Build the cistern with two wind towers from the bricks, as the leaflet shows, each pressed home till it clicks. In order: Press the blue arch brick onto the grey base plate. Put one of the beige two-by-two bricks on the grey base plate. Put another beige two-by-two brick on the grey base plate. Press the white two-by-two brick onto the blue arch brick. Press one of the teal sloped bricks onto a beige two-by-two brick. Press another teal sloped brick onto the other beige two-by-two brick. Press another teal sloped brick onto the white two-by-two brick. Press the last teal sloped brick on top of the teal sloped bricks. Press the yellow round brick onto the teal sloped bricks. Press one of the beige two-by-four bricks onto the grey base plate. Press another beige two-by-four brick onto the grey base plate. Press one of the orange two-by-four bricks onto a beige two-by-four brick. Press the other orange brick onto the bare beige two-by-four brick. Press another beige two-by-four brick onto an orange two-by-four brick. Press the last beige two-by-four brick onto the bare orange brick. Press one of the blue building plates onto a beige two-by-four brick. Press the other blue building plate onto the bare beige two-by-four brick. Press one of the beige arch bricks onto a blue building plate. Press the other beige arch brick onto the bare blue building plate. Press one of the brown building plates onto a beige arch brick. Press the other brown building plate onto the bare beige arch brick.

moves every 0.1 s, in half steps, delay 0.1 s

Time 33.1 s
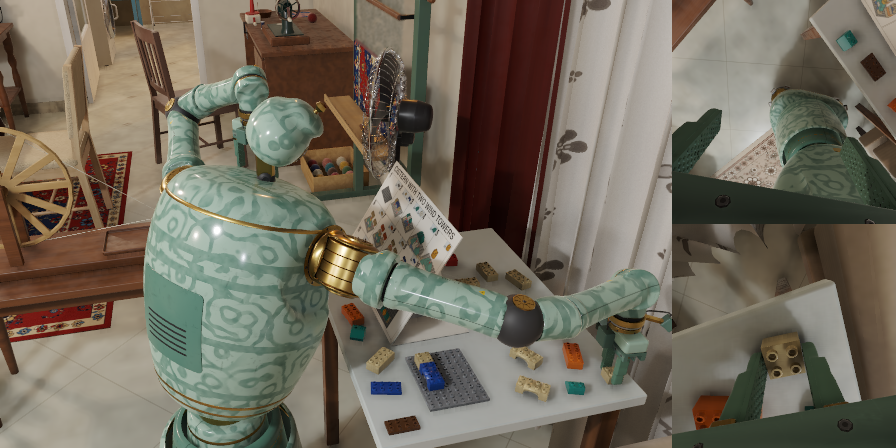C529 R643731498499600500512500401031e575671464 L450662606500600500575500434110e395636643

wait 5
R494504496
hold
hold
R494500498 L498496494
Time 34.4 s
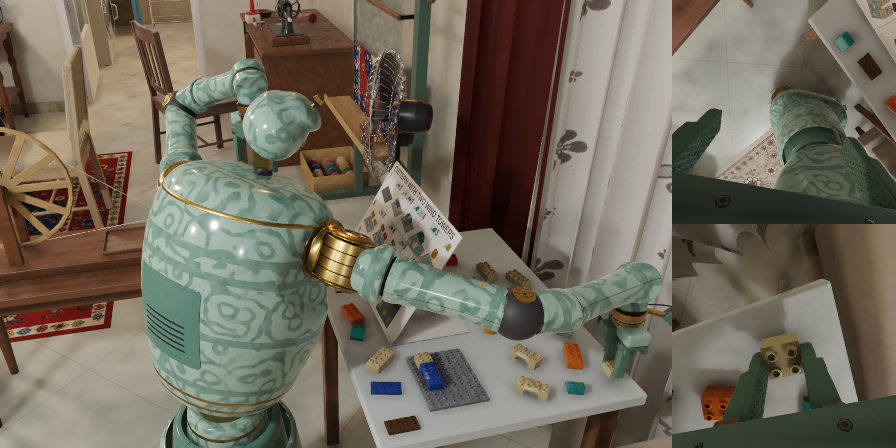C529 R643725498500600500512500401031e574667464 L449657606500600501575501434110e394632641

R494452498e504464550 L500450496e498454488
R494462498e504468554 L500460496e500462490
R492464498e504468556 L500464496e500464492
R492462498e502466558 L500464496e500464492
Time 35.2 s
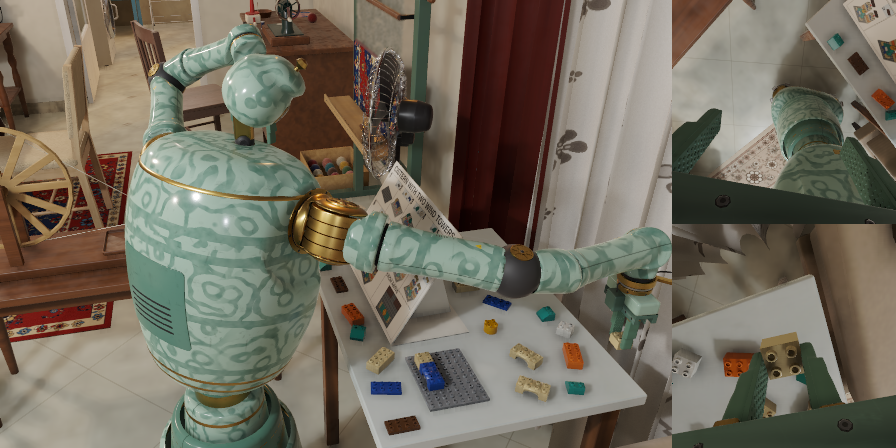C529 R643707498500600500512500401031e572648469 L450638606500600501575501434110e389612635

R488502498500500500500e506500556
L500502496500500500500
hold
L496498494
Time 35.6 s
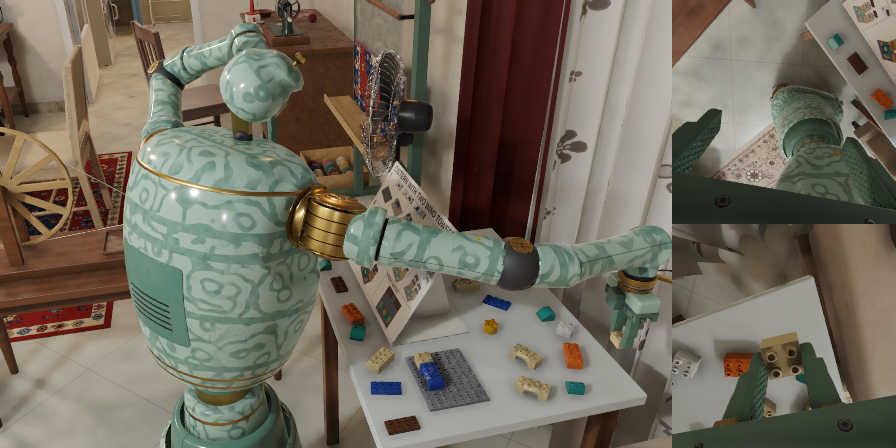C529 R643707498499600499512500401031e572646471 L450638606499600500575501434110e389610635

hold
R480494496500496500500
R468488494502488500500
R446496488502476500500
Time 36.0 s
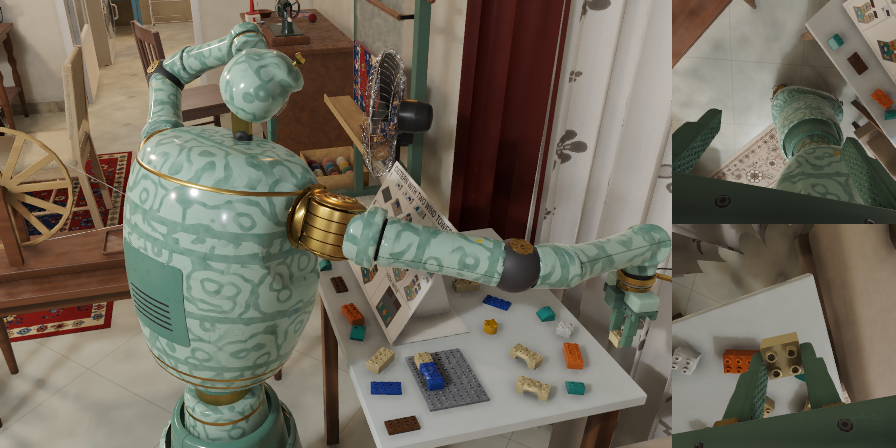C529 R641706498499600499515499401031e571646470 L450638606499600500575501434110e389610635

R428506484502464500500
R410514482502454500500
R400516482502450502500
R392518480502446504500
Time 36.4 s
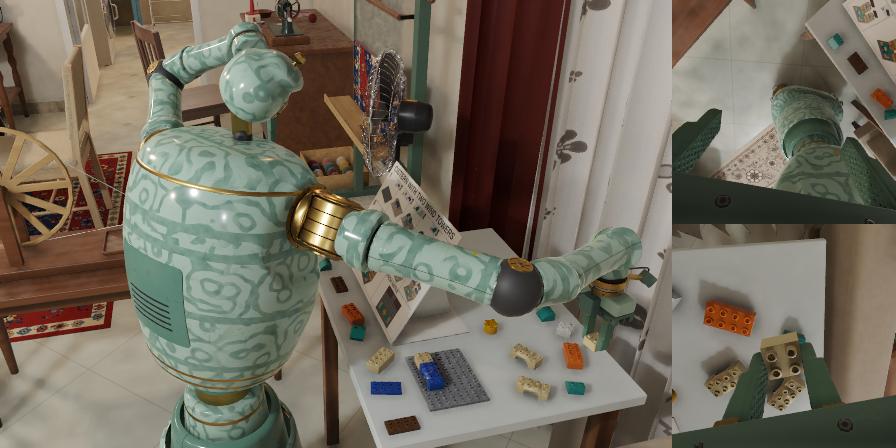C529 R626707495501600499542499409031e566644450 L450638606499600500575501434110e389610635

R392518478504444504500
R394518478504446502500
R394518478502446502500
R392518478502444502500
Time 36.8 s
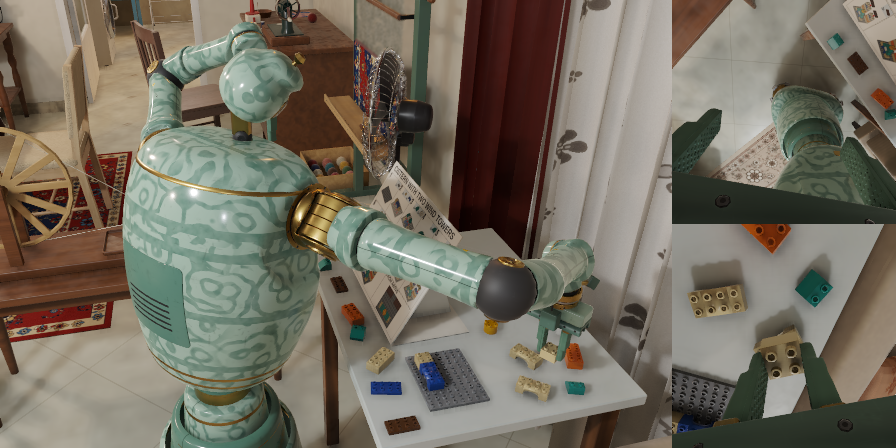C529 R603710491501600500575500434031e557634435 L450638606499600500575501434110e389610635

R394516480502446502500
R394516480502446502500
R394518478500444502500
R394518478500444502500
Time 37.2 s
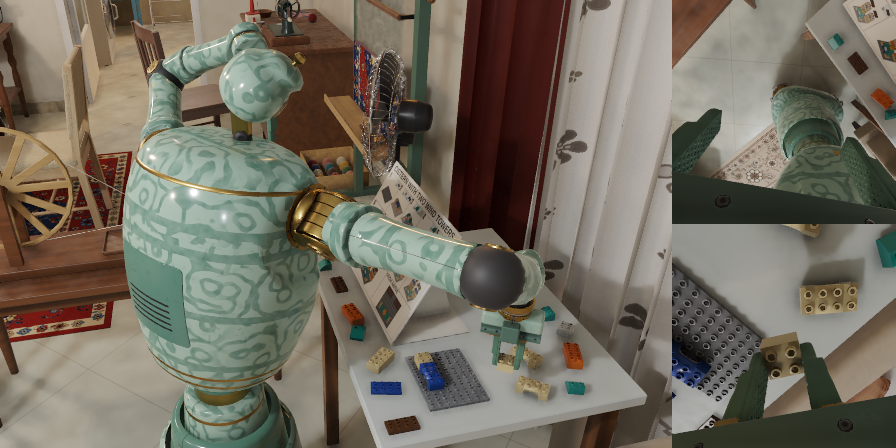C529 R580714487500600501595500469031e550624427 L450638606499600500575501434110e389610635

R396518480502444500500e494500496
R402520480502448500500
R410520482500454502500
R432522484500466502500
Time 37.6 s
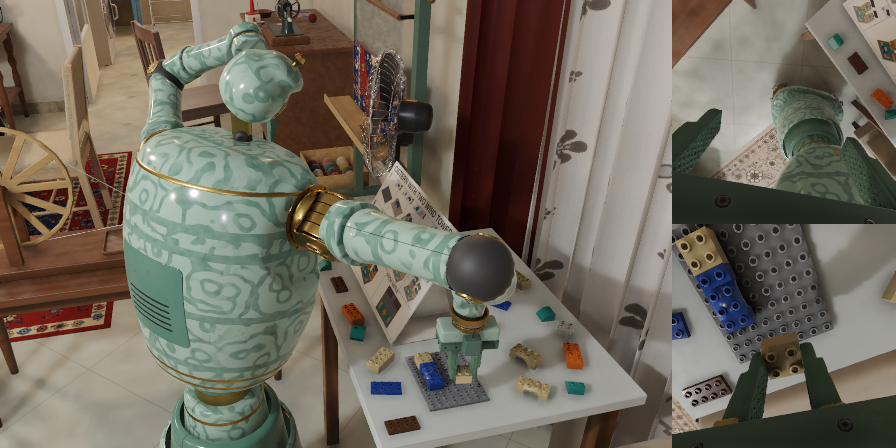C529 R559718483500600501600500509031e545618424 L450638606499600500575501434110e389610635

R460526488500480500500
R482520492500492500500
hold
hold
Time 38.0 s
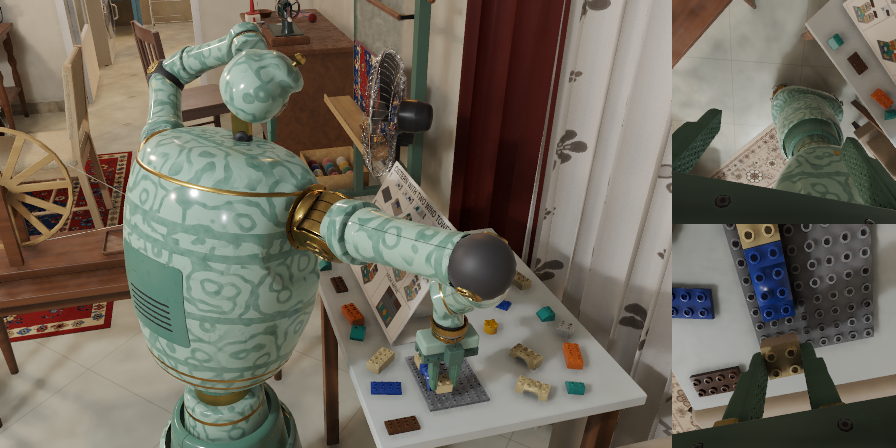C529 R551722482499600501597500522031e545618424 L450638606499600500575501434110e389610635

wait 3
R498504494
hold
hold
R500506504
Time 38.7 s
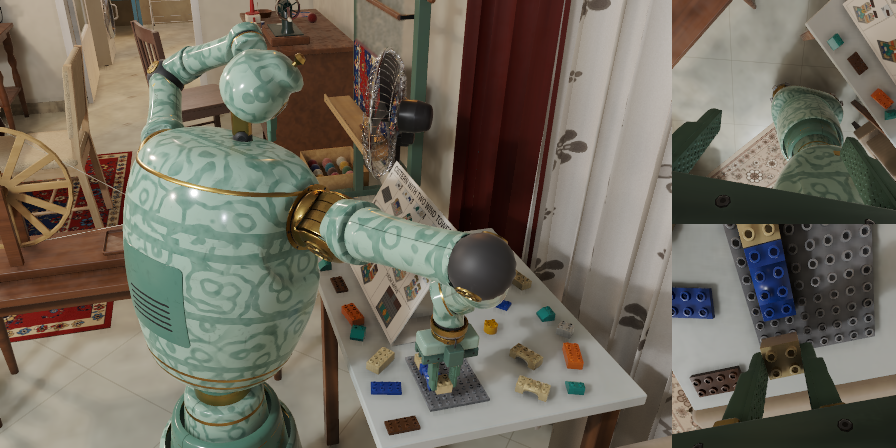C529 R551722482499600501598500522031e545618424 L450638606499600500575501434110e389610635

R500508512
R500508508
R500506500
R498514496
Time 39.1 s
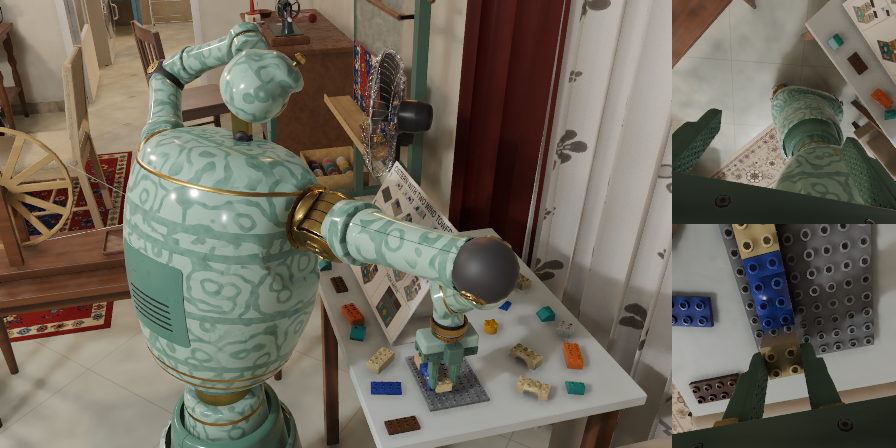C529 R551723484499600501598501522031e547620425 L450638606499600500575501434110e389610635

R498524496
R498526498
R496524500
R498516500
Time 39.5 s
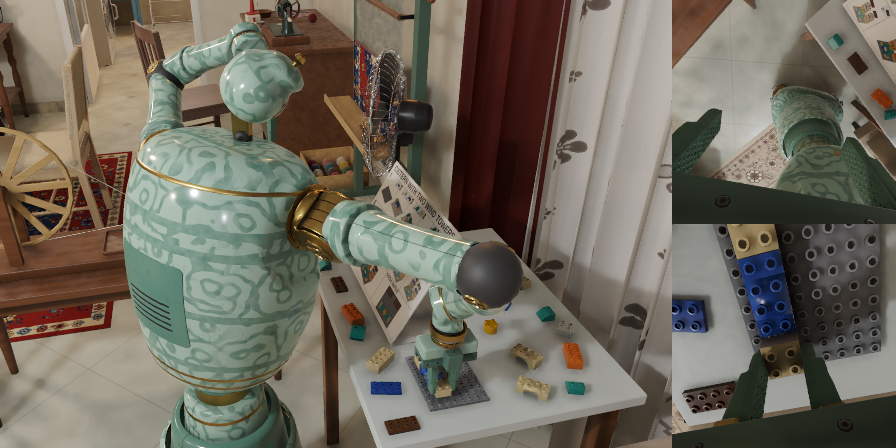C529 R551727484499600501598501522031e549623426 L450638606499600500575501434110e389610635

R498510500
R498508498
R498508496
R498512496
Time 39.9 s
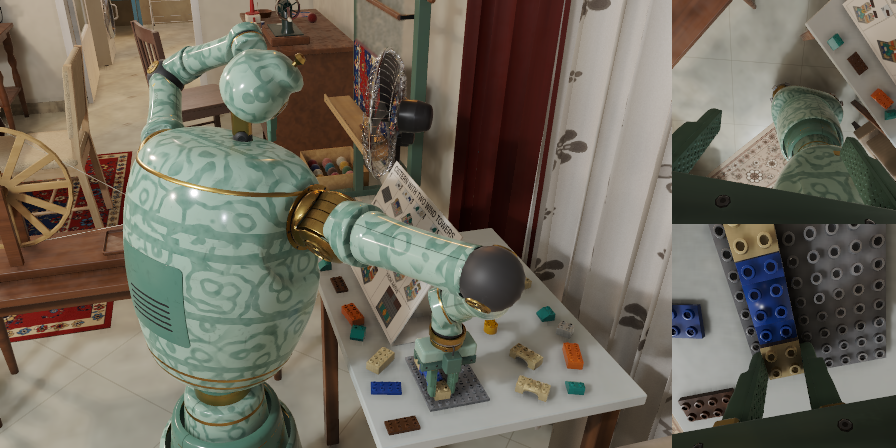C529 R551729485499600501598500522031e550625427 L450638606499600500575501434110e389610635

R498514496
R498516496
R498520496
hold
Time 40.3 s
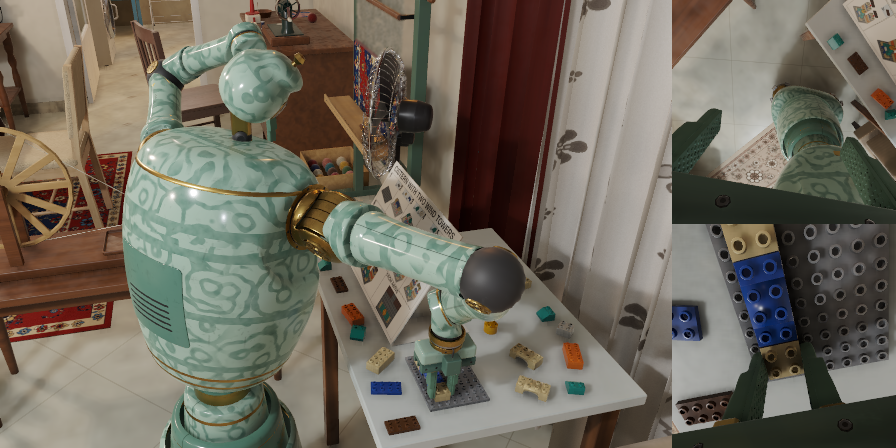C529 R551730485500600501598500522031e551626428 L450638606500600500575501434110e389610635

hold
hold
R498508496
R498502496500500502512
R498500496
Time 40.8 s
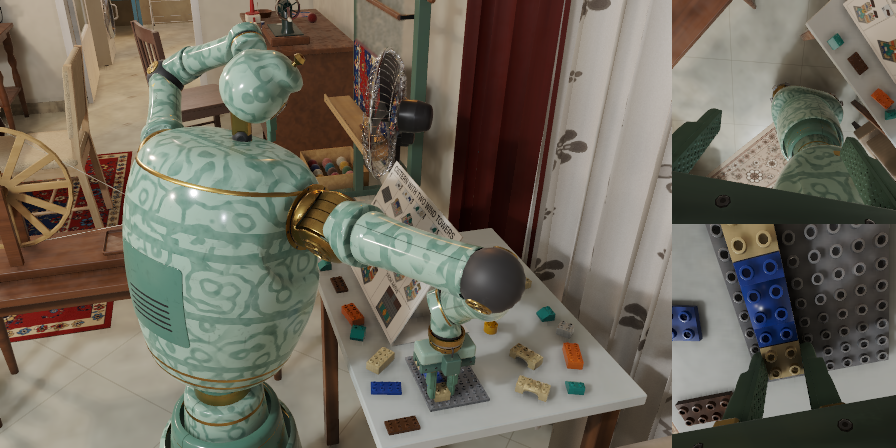C529 R551730485500600501598500522032e551626428 L450638606499600500575501434110e389610635

hold
hold
R500500496
R502488496
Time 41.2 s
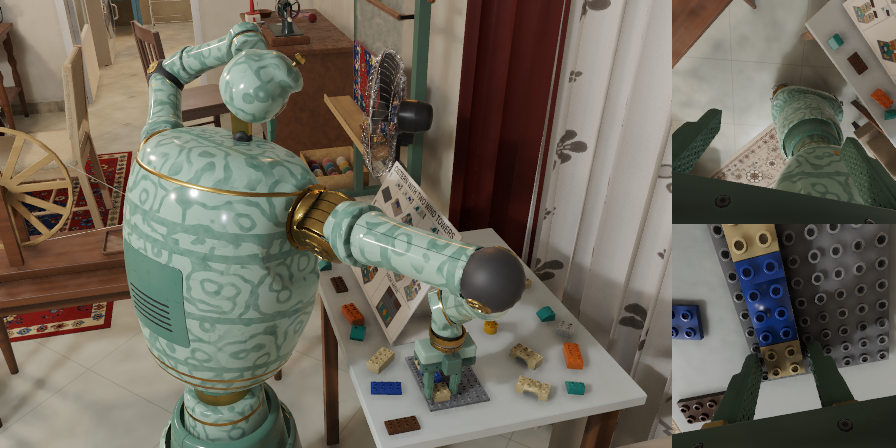C529 R551730485499600501598501522043e550625428 L450638606500600500575501434110e389610635

R510474498500504498500
R538464500500516498500
R566462506500530500500
R582470524500550500500
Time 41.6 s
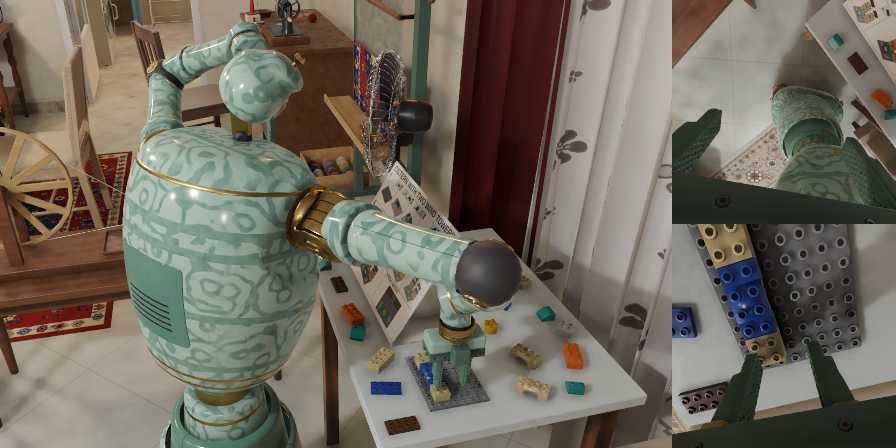C529 R557723485500600501599500513043e548622426 L450638606500600500575501434110e389610635

R584480542500566498500
R584488552500572498500
R580494554498574498500
R578496556498576498500
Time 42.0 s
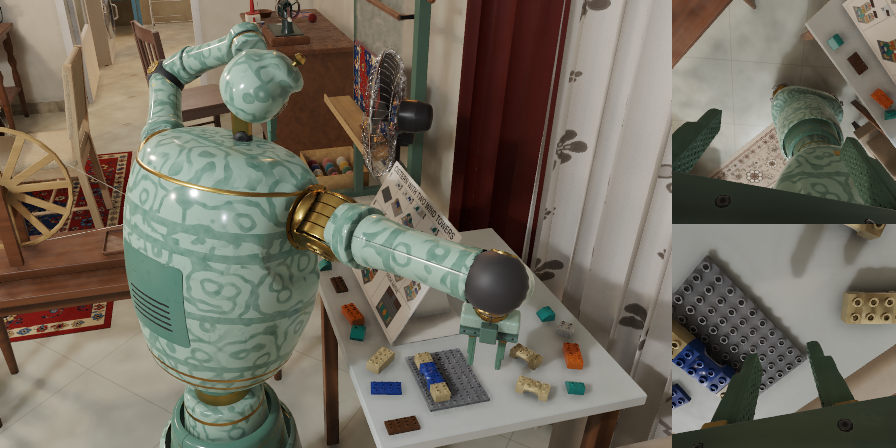C529 R576718495500600501594501465043e552628429 L450638606500600500575501434110e389610635

R576496556500576498503
R576496554500576498500
R578496554500576496500e546568586
R578498556498576496500
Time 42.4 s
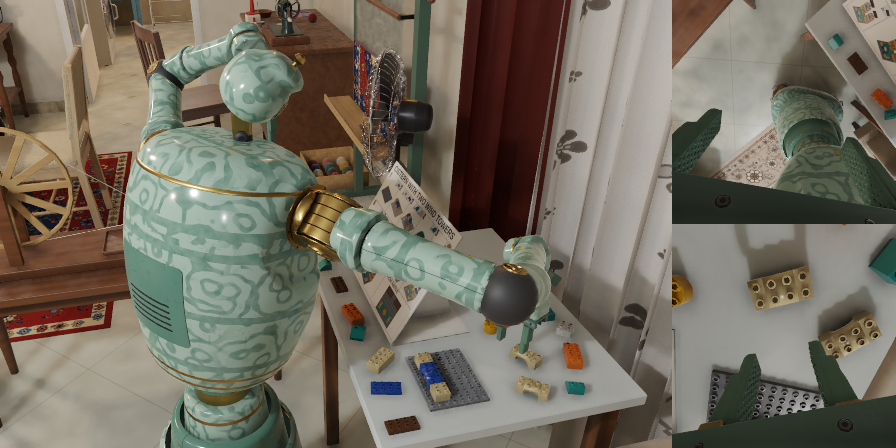C529 R593716508499600501559501419046e560640439 L450638606500600501575501434110e389610635

R580496556498574496500
R578498556498574496500
R580498556498576496500
R580498556500578496500
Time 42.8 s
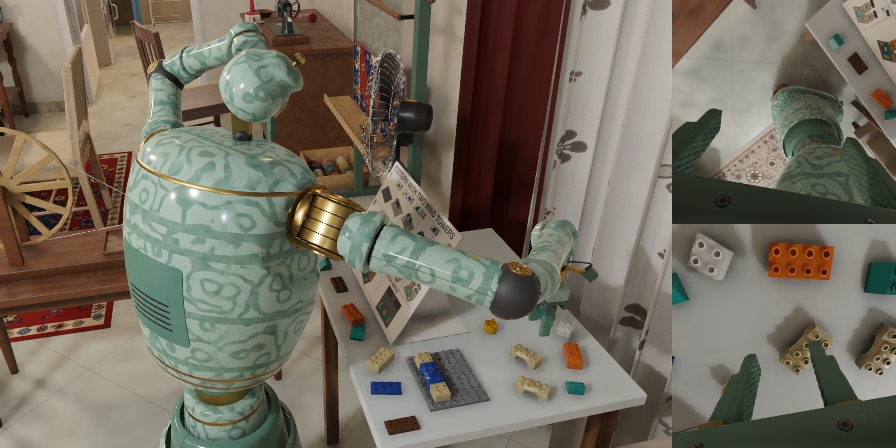C529 R611715521499600500505500400046e567649456 L450638606499600501575501434110e389610635

R576500554500574496500
R564510548498566496500
R552520538498556496500
R528528520498534494500
